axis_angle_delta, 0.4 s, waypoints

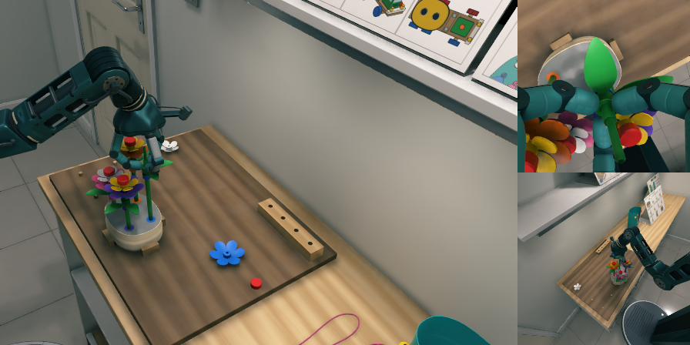R 427 -83 1014, -2 -15 -99, -84 -54 10, 13, tips 0 -14 136, 14 8 134, -12 7 136. Base. Camera 119 -850 1634, 49 62 -61, 82 -58 7

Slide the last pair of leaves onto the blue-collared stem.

position: 0.0 0.0 -0.4; rotation: -0.19 -0.94 0.29 0.1; gripper: 1.4; thumb: 0.0 -0.1 0.0; index: 0.1 0.0 0.0; middle: -0.1 0.1 0.0
base: 0.0 0.0 0.0
